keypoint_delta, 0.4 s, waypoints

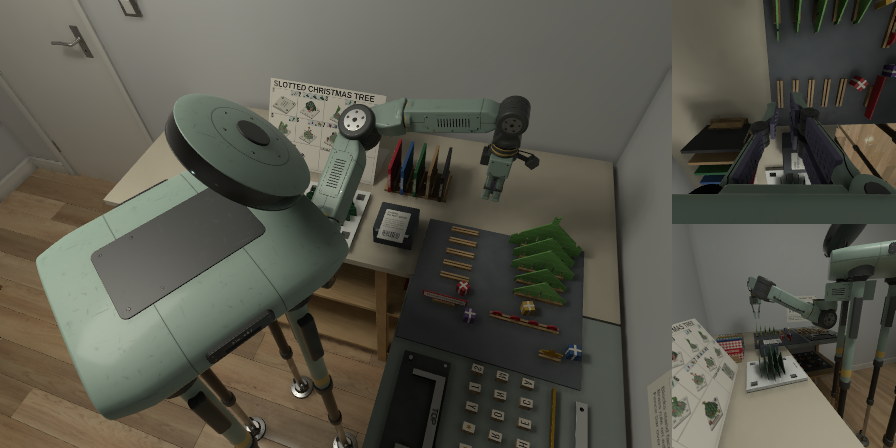R 342 882 803, -1 100 0, -37 0 -93, 14. Base. Camera 1097, -7 77 63, 100 9 0

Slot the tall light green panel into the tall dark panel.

R656512452501500502502500501 B500500500
